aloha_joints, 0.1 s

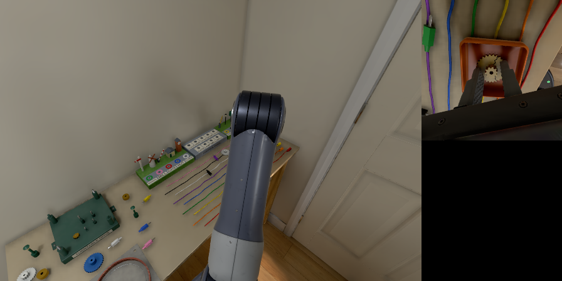R joints 56 43 80 0 57 1, 335 -410 802, 0 -1 -100, -84 -55 0, 27. Torso joints 390. Base. Camera 5 95 1428, 59 -52 -62, -66 -75 0
[0.979, 0.746, 1.398, 0.000, 0.989, 0.011, 0.25, 0.390, 0.000, 0.000, 0.000]

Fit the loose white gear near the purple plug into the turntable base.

[0.976, 0.712, 1.376, 0.000, 1.044, 0.013, 0.25, 0.390, 0.000, 0.000, 0.000]
